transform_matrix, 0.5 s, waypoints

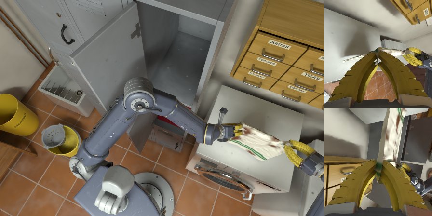R 674 -450 1230, 32 86 -39, -94 33 -5, 0. L 602 -227 1240, 69 -47 -54, 9 -69 72, 0. Camera 132 -128 2229, 31 25 -92, 60 -80 -1
right matrix: -0.085 -0.943 0.321 0.674 -0.383 0.329 0.863 -0.450 -0.920 -0.050 -0.389 1.230; gripper: 0.000
left matrix: 0.714 0.090 0.695 0.602 0.547 -0.691 -0.473 -0.227 0.437 0.717 -0.542 1.240; gripper: 0.000

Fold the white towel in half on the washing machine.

right matrix: -0.118 -0.958 0.263 0.608 -0.335 0.288 0.897 -0.470 -0.935 0.018 -0.354 1.236
left matrix: 0.770 0.100 0.630 0.538 0.529 -0.651 -0.544 -0.248 0.356 0.752 -0.555 1.247
